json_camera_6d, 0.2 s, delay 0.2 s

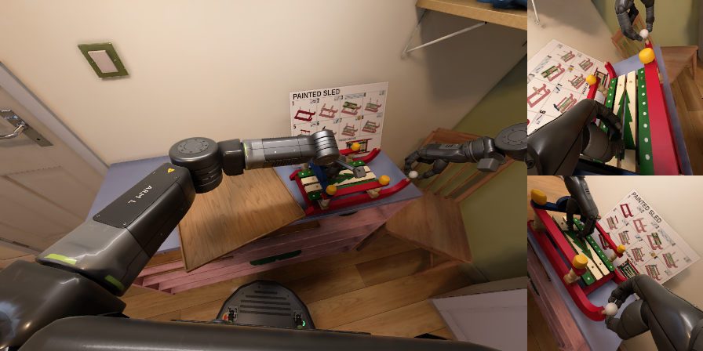R 507 -8 589, 0 63 77, -60 -62 51, 18, tips 15 30 124, 24 64 125, 7 62 125, -10 43 56, -22 42 51. L 238 6 636, 1 64 77, -72 54 -44, 16, tips 15 -31 125, 24 -62 126, 7 -62 125, -10 -40 66, -21 -39 60. Base. Head 3 49. Camera 581, -1 -63 -78
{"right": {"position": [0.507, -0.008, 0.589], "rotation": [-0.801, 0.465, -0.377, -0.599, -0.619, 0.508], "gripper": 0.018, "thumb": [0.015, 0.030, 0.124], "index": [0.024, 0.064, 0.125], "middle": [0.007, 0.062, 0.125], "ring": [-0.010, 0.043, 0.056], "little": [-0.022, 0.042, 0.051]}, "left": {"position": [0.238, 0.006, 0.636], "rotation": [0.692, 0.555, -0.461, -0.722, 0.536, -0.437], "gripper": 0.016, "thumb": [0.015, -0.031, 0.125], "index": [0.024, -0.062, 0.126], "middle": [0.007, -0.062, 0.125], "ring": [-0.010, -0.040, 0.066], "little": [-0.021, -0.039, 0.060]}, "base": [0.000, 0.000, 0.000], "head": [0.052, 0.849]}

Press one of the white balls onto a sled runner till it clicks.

{"right": {"position": [0.506, -0.007, 0.590], "rotation": [-0.801, 0.466, -0.377, -0.599, -0.618, 0.509], "gripper": 0.003, "thumb": [0.016, 0.041, 0.121], "index": [0.023, 0.059, 0.124], "middle": [0.006, 0.057, 0.123], "ring": [-0.010, 0.043, 0.056], "little": [-0.021, 0.041, 0.051]}, "left": {"position": [0.237, 0.007, 0.637], "rotation": [0.692, 0.556, -0.461, -0.722, 0.536, -0.437], "gripper": 0.016, "thumb": [0.016, -0.031, 0.125], "index": [0.024, -0.063, 0.126], "middle": [0.007, -0.062, 0.125], "ring": [-0.010, -0.040, 0.065], "little": [-0.021, -0.039, 0.059]}, "base": [0.000, 0.000, 0.000], "head": [0.053, 0.849]}
